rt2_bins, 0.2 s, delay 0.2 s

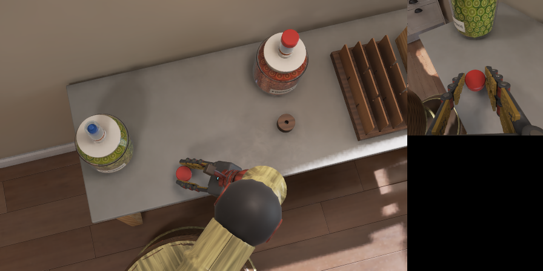R 329 -179 53, 54 49 -68, 67 -74 0, 43. Camera 96 -102 1486, 21 -12 -97, -49 -87 0

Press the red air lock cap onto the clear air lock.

0 139 138 161 127 128 121 189
